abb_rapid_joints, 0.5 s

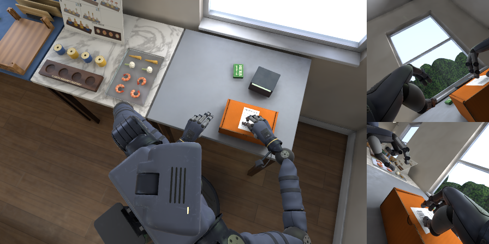R joints 44 32 -67 88 127 -32 -80, 506 45 942, 10 64 -76, 12 76 64, 18, tips 10 30 121, 28 61 128, 3 65 126, -13 63 122, -29 66 111. L joints 6 45 -79 130 -87 -93 94, 370 172 991, 88 17 -44, -43 -9 -90, 38, tips 15 -21 124, 24 -73 125, 6 -74 125, -10 -40 66, -22 -40 59. Torso joints 768. Base. Camera 94 -93 2010, 17 31 -94, 77 -64 -7
T_ROB_R: MoveAbsJ [44.3,32.0,-66.9,87.7,127.4,-32.0,-80.0], vmax, fine, tool0;
T_ROB_R: g_MoveTo 17.7;
T_ROB_R: Set_thumb [9.8,30.5,120.6];
T_ROB_R: Set_index [27.6,61.5,128.3];
T_ROB_R: Set_middle [3.3,64.9,125.8];
T_ROB_R: Set_ring [-12.6,63.1,122.1];
T_ROB_R: Set_little [-29.1,65.9,110.9];
T_ROB_L: MoveAbsJ [5.6,45.5,-78.8,129.8,-87.3,-93.0,94.0], vmax, fine, tool0;
T_ROB_L: g_MoveTo 37.7;
T_ROB_L: Set_thumb [15.0,-20.7,124.3];
T_ROB_L: Set_index [23.6,-73.4,125.5];
T_ROB_L: Set_middle [6.3,-73.5,125.4];
T_ROB_L: Set_ring [-10.1,-40.2,65.7];
T_ROB_L: Set_little [-21.7,-39.5,59.2];
Set_torso [768.5];
Set_base [0.0,0.0,0.0];

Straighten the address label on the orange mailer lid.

T_ROB_R: MoveAbsJ [48.3,39.7,-64.1,91.2,131.0,-37.3,-77.0], vmax, fine, tool0;
T_ROB_R: g_MoveTo 42.4;
T_ROB_R: Set_thumb [13.3,17.3,123.2];
T_ROB_R: Set_index [23.5,75.5,126.1];
T_ROB_R: Set_middle [3.8,74.4,125.7];
T_ROB_R: Set_ring [-12.5,74.9,121.1];
T_ROB_R: Set_little [-27.8,76.4,109.7];
T_ROB_L: MoveAbsJ [5.6,45.4,-78.8,129.6,-87.4,-93.0,94.2], vmax, fine, tool0;
T_ROB_L: g_MoveTo 39.7;
T_ROB_L: Set_thumb [15.1,-19.5,124.2];
T_ROB_L: Set_index [23.5,-74.2,125.4];
T_ROB_L: Set_middle [6.3,-74.4,125.3];
T_ROB_L: Set_little [-21.7,-39.7,59.3];
Set_torso [769.6];
